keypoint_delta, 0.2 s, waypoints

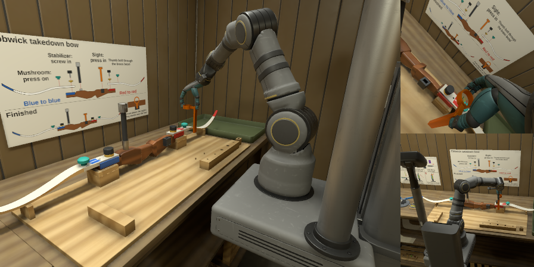R -40 176 968, -1 100 0, -86 -1 52, 58, tips 13 3 105, 20 73 105, 5 74 105. Base. Camera 388, 1 29 96, 100 -3 0

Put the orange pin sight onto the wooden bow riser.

R437491469487500509512499493t501526497i499488499m500487498
